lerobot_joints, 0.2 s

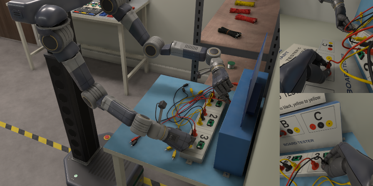R joints -11 25 33 68 38 -56 -4, 622 -151 49, 20 73 -65, 97 -26 1, 0, tips 17 39 123, 17 59 126, 7 45 63, -10 43 56, -22 41 51. L joints 0 50 4 36 73 -61 -129, 719 45 134, 69 -36 -62, 9 90 -42, 0, tips 17 -45 121, 16 -64 127, 7 -45 63, -10 -43 56, -22 -41 51. Torso joints 613. Base. Camera 850 -964 896, -39 70 -59, 89 45 -5
{"right_j1.pos": -10.7, "right_j2.pos": 25.1, "right_j3.pos": 32.6, "right_j4.pos": 68.1, "right_j5.pos": 38.4, "right_j6.pos": -55.8, "right_j7.pos": -4.2, "right_grip.pos": 0, "right_thumb_x.pos": 16.6, "right_thumb_y.pos": 39.5, "right_thumb_z.pos": 123.0, "right_index_x.pos": 16.6, "right_index_y.pos": 58.7, "right_index_z.pos": 125.8, "right_middle_x.pos": 6.6, "right_middle_y.pos": 45.1, "right_middle_z.pos": 62.6, "right_ring_x.pos": -9.9, "right_ring_y.pos": 42.7, "right_ring_z.pos": 55.9, "right_little_x.pos": -22.2, "right_little_y.pos": 41.4, "right_little_z.pos": 50.7, "left_j1.pos": 0.4, "left_j2.pos": 50.0, "left_j3.pos": 3.6, "left_j4.pos": 36.0, "left_j5.pos": 73.4, "left_j6.pos": -61.3, "left_j7.pos": -129.3, "left_grip.pos": 0, "left_thumb_x.pos": 16.8, "left_thumb_y.pos": -45.3, "left_thumb_z.pos": 121.2, "left_index_x.pos": 15.9, "left_index_y.pos": -64.0, "left_index_z.pos": 127.1, "left_middle_x.pos": 6.9, "left_middle_y.pos": -44.9, "left_middle_z.pos": 62.7, "left_ring_x.pos": -9.9, "left_ring_y.pos": -43.1, "left_ring_z.pos": 56.1, "left_little_x.pos": -21.5, "left_little_y.pos": -41.2, "left_little_z.pos": 51.3, "t1.pos": 612.7, "forward.pos": 0.0, "left.pos": 0.0, "turn_left.pos": 0.0}

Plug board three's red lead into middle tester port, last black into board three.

{"right_j1.pos": -10.6, "right_j2.pos": 25.1, "right_j3.pos": 32.6, "right_j4.pos": 66.8, "right_j5.pos": 37.6, "right_j6.pos": -55.6, "right_j7.pos": -4.4, "right_grip.pos": 0, "right_thumb_x.pos": 21.5, "right_thumb_y.pos": 77.9, "right_thumb_z.pos": 100.1, "right_index_x.pos": 25.3, "right_index_y.pos": 15.2, "right_index_z.pos": 97.8, "right_middle_x.pos": 6.5, "right_middle_y.pos": 45.1, "right_middle_z.pos": 62.5, "right_ring_x.pos": -9.9, "right_ring_y.pos": 42.9, "right_ring_z.pos": 55.8, "right_little_x.pos": -21.9, "right_little_y.pos": 41.4, "right_little_z.pos": 50.6, "left_j1.pos": 0.6, "left_j2.pos": 52.1, "left_j3.pos": 4.1, "left_j4.pos": 32.4, "left_j5.pos": 73.7, "left_j6.pos": -59.8, "left_j7.pos": -131.1, "left_grip.pos": 0, "left_thumb_x.pos": 21.0, "left_thumb_y.pos": -77.9, "left_thumb_z.pos": 100.2, "left_index_x.pos": 26.6, "left_index_y.pos": -12.1, "left_index_z.pos": 95.7, "left_middle_x.pos": 6.8, "left_middle_y.pos": -44.9, "left_middle_z.pos": 62.6, "left_ring_x.pos": -9.9, "left_ring_y.pos": -43.2, "left_ring_z.pos": 55.7, "left_little_x.pos": -21.4, "left_little_y.pos": -41.8, "left_little_z.pos": 51.3, "t1.pos": 612.1, "forward.pos": 0.1, "left.pos": 0.0, "turn_left.pos": 0.0}
